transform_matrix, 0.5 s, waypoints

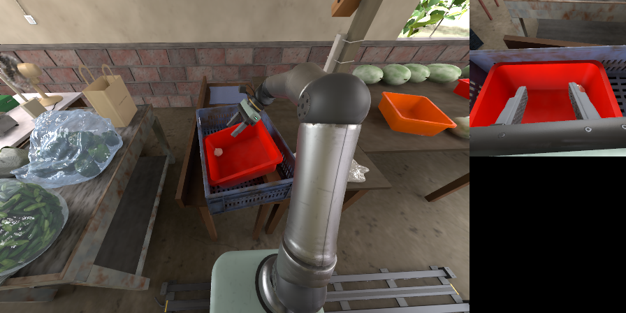R 542 136 244, -18 68 -71, 97 25 0, 57. Base. Camera 12 147 651, 67 -3 -74, -4 -100 0
matrix: -0.177 0.968 -0.178 0.542 0.686 0.251 0.683 0.136 0.705 -0.002 -0.709 0.244; gripper: 0.057
base: 0.000 0.000 0.000

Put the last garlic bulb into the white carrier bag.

matrix: -0.176 0.969 -0.172 0.543 0.699 0.247 0.671 0.136 0.693 -0.002 -0.721 0.241
base: 0.000 0.012 0.002
